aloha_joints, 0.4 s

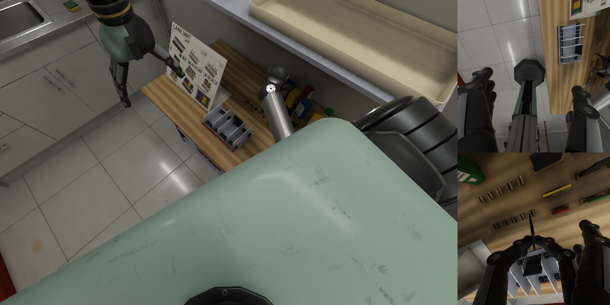R joints 7 11 16 96 42 -98 129, 484 -476 135, 14 -10 -98, -98 12 -15, 0, tips 0 -9 144, 23 80 144, 0 7 146, -23 77 145. L joints 130 3 -110 92 -71 39 -91, 484 -39 503, 0 0 -100, 0 -100 0, 126, tips 0 76 145, 23 -74 147, 0 -74 147, -23 -74 147. Torso joints 917. Base. Head -31 66. Camera 105 -33 820, 35 -21 -91, -52 -86 0
[2.274, 0.052, -1.919, 1.612, -1.234, 0.688, -1.588, 1.00, 0.000, 0.076, 0.145, 0.023, -0.074, 0.147, 0.000, -0.074, 0.147, -0.023, -0.074, 0.147, 0.124, 0.187, 0.286, 1.669, 0.726, -1.707, 2.257, 0.00, 0.000, -0.009, 0.144, 0.023, 0.080, 0.144, 0.000, 0.007, 0.146, -0.023, 0.077, 0.145, 0.917, 0.000, 0.000, 0.000, -0.543, 1.151]

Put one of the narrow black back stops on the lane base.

[2.275, 0.054, -1.918, 1.615, -1.234, 0.688, -1.587, 1.00, 0.000, 0.076, 0.145, 0.023, -0.074, 0.147, 0.000, -0.074, 0.147, -0.023, -0.074, 0.147, 0.291, 0.206, 0.102, 1.524, 0.524, -1.828, 2.076, 0.00, 0.000, 0.000, 0.140, 0.023, 0.080, 0.144, 0.000, -0.008, 0.139, -0.023, 0.078, 0.145, 0.917, 0.000, 0.000, 0.000, -0.542, 1.150]
